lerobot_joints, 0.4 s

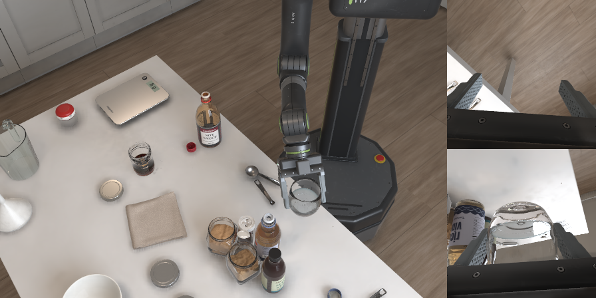R joints 7 -1 98 12 -61 -17, 574 -178 106, 68 20 -71, -29 96 0, 87. L joints 46 10 65 12 -110 7, 641 235 195, 0 0 -100, 0 100 0, 110. Torso joints 806. Camera 1276 -253 1168, -62 -12 -77, -13 99 -5
{"right_j1.pos": 7.0, "right_j2.pos": -0.8, "right_j3.pos": 97.9, "right_j4.pos": 11.5, "right_j5.pos": -61.0, "right_j6.pos": -16.7, "right_grip.pos": 79, "left_j1.pos": 46.3, "left_j2.pos": 10.3, "left_j3.pos": 64.9, "left_j4.pos": 12.1, "left_j5.pos": -109.9, "left_j6.pos": 7.2, "left_grip.pos": 100, "t1.pos": 805.8}

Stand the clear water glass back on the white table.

{"right_j1.pos": 15.9, "right_j2.pos": -3.0, "right_j3.pos": 80.8, "right_j4.pos": 21.4, "right_j5.pos": -57.3, "right_j6.pos": -34.7, "right_grip.pos": 70, "left_j1.pos": 46.2, "left_j2.pos": 10.3, "left_j3.pos": 65.0, "left_j4.pos": 12.2, "left_j5.pos": -110.0, "left_j6.pos": 7.3, "left_grip.pos": 100, "t1.pos": 805.9}
